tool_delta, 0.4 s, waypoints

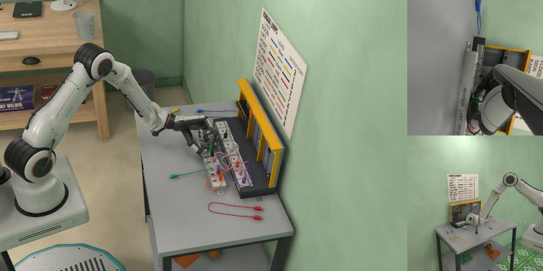R 85 1195 1303, 63 48 -60, 73 -11 67, 4, tips 24 48 154, 26 85 156, 9 62 98, -14 57 90, -31 57 79. Base. Camera 2033, 3 65 76, 100 -4 0

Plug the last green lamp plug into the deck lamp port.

R500500500500500500507t500495500i499505500m500500507r500500505l500500503 B500500500
